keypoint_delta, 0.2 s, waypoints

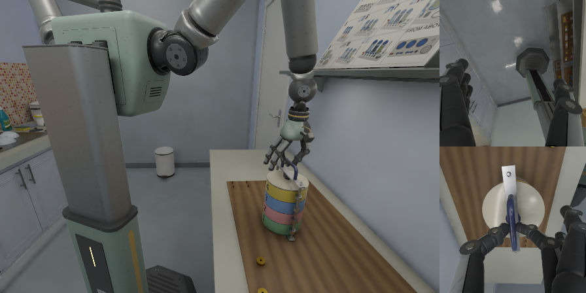R 244 276 607, 2 100 3, -99 2 -15, 6, tips 0 -13 144, 23 78 145, 0 10 146, -23 78 145. L -543 -4 1180, 0 100 0, 94 0 -34, 126, tips 0 76 145, 23 -74 147, 0 -74 147, -23 -74 147. Base. Camera 1367, 1 35 94, 100 -2 0

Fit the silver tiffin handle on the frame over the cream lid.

R500500500494499499505499501t500501500i500500500m500499500r500500500 L500500500500500500500500500 B500500500
